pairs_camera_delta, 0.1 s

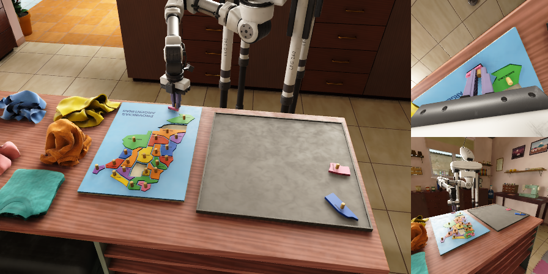R -119 -134 1429, -1 77 64, 87 31 -37, 9. Base. Camera 1631, 1 -77 -64

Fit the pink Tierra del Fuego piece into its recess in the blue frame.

position x=+0 y=+4 z=+3 grip=-9 | base forward=+0 left=+0 turn_left=+0.0
